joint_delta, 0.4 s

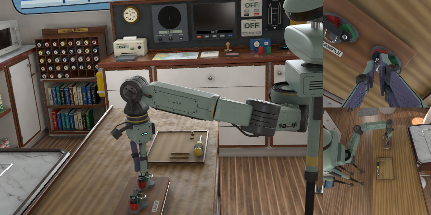R joints -68 107 80 82 74 102 -45, 729 237 106, -1 0 -100, 48 -88 -1, 8. Torso joints 619. Base. Camera 584 1419 685, 6 -95 -31, -100 -4 -7

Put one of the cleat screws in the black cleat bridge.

R497492505511506491496498 B500500500
